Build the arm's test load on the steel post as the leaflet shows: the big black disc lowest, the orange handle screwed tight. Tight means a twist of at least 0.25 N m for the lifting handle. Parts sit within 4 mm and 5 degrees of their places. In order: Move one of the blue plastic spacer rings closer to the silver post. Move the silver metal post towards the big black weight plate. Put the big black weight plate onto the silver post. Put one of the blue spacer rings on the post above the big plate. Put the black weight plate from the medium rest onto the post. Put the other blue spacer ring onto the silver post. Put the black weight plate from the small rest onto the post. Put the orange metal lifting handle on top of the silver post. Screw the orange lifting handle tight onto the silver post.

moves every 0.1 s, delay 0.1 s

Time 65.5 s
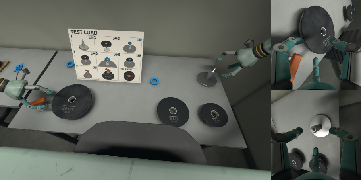C556 R622624369471591531561542433082t500451646i542524647m458525647e628575281 L387636332574567503567426503084t500550647i543475646m457475647e361585262 E505556

R499503500
R497508501t500505500i496498500m504497500
R496512502t500505500i496497500m504498500
R496515503t500505500i496497500m504498500
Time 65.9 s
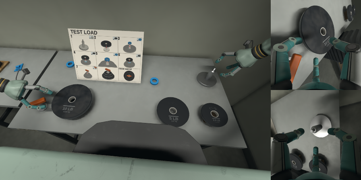C556 R622626370471591531561542433071t500457646i538522647m462522647e627576282 L387636332574567503567426503084t500550647i543475646m457475647e361585262 E505556

R496518504t500505500i496497500m504498500
R495520505t500505500i495498500m504498500
R494521505t500505500i495498500m504498500
R494521505t500505500i495498500m504498500
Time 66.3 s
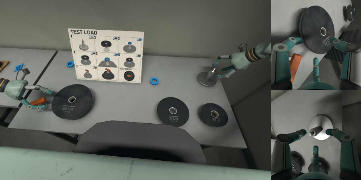C556 R620633372471591531561542433060t500463647i533519647m466519647e625579284 L387635332574567503567426503084t500550647i543475646m457475647e361585262 E505556

R495521504t500505500i495497500m504498500
R495520504t500505500i495497500m504497500
R495518504t500505500i496497500m504497500
R496515504t500505500i495497500m504497500
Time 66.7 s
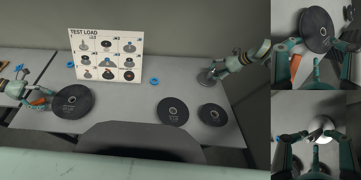C556 R618640374471591531561542433048t500469647i528516647m471516647e622582286 L387636332574567503567426503084t500550647i543475646m457475647e361585262 E505556

R496512503t500499500i495497500m505498500
R498508501i495497500m505498500
Ri495497500m505498500
Ri495497500m504497500
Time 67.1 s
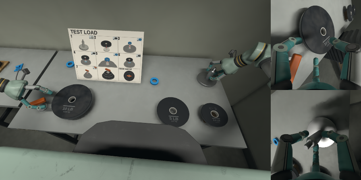C556 R617643375471591531561542433041t500469647i523513647m476514647e620583287 L387636332574567503567426503084t500550647i543475646m457475647e361585262 E505556

Ri495497500m504497500
Ri495497500m504497500
R500499499i495497500m505498500
Ri500500499m505498500
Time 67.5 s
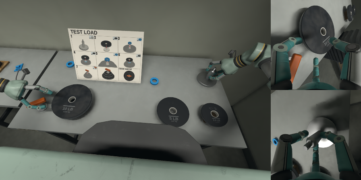C556 R617643375471591531561542433034t500468647i518510647m481511647e620584287 L387636332574567503567426503084t500550647i543475646m457475647e361585262 E505556

Ri500500499m505498500
Rt500506499i491495496m508496497
Rt500515495i480489490m517490490
Rt500522491i471483481m526485481
Rt500520490i469483478m529484479
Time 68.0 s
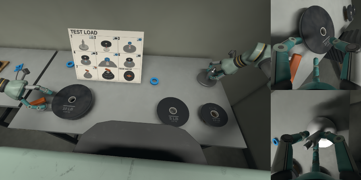C556 R618644375472591531561542433026t500475645i517508646m483509646e620584287 L387635332574567503567426503084t500550647i543475646m457475647e361585262 E505556

Rt500518491i470484479
Ri470485479m528486480
hold
R499494499
R499490499
R498484499e500498502
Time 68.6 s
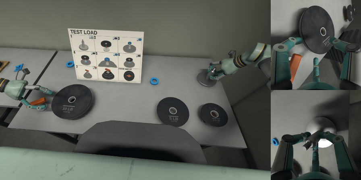C556 R617644374472591530562541433024t500476644i516508646m483508646e620583287 L387635332574567503567426503084t500550647i543475646m457475647e360585262 E505556

R496478499501499501500
R489473497501498501500
R481471494501496500500
R470468489501494500500
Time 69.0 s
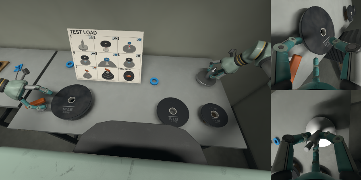C557 R615640374471591530562542434024t500477644i516509646m484509646e620583285 L386635331574567503567426503084t500550647i543475646m457475647e360585260 E505556

R459472486501492499500
R451475485500491499500
R446480485500490499500
R444482485500489499500
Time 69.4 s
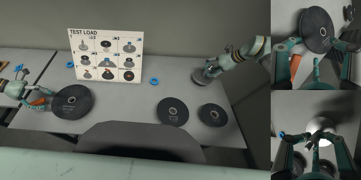C556 R604634371470591528567541439024t500477644i516509646m484509646e623582283 L386635331574567503567426503084t500550647i543475646m457475647e360585261 E505556

R443482485500489500500 L500499498
R443482484500488499500
R443482483500489499500
R443482483500488499500
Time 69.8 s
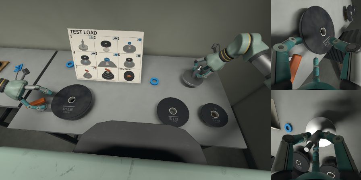C556 R584630366468592523576539448024t500477644i516509646m484509646e622582285 L387636331574567503567426503084t500550647i543475646m457475647e360585261 E505556

R442482484500489499500e484503518
R442483484499489500500e481504520
R443483484499489499500e479503522
R444483484499489499500e478500523
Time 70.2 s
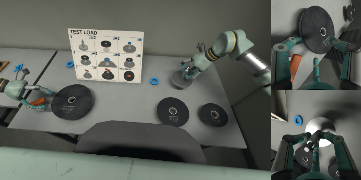C556 R564627362467593518583538458024t500477644i516509646m484509646e617583290 L387636331574567503567426503084t500550647i543475646m457475647e360585261 E505556

R444483484500488499500e477498524
R444486483500489499500e475499524
R444489482500489500500e473501523
R445494481500489500500e472502522
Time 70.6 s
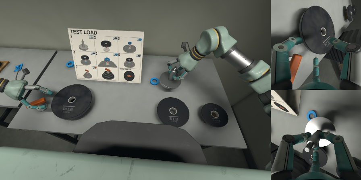C556 R546623357467593513588536469024t500477644i516509646m484509646e609584298 L387636331574567503567426503084t500550647i543475646m457475647e361585261 E505556

R445499480500489500500e470504521
R446502480500489499500e467505521
R446505479499489499500e465507520
R446505479500489499500e463507519
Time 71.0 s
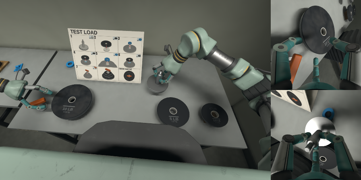C556 R527625351466594509592535480024t500477644i516509646m484509646e600586304 L387636331574567503567426503084t500550647i543475646m457475647e361585261 E505556

R446506479500489499500e461508518
R446506478500488499500e459506518
R446506479500488499500e457505517
R447506479499489499500e456505515
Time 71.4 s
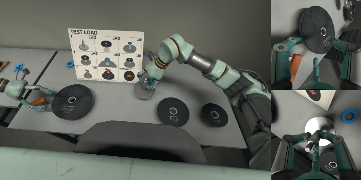C556 R509630345467594504594533492024t500477644i516509646m484509646e587589310 L387636331574567503567426503084t500550647i543475646m457475647e361585261 E505556

R448506480500489500500e455504514
R452506481500490500500e457504511
R459507482500491500500e462504508
R470506487500494500500e470504505
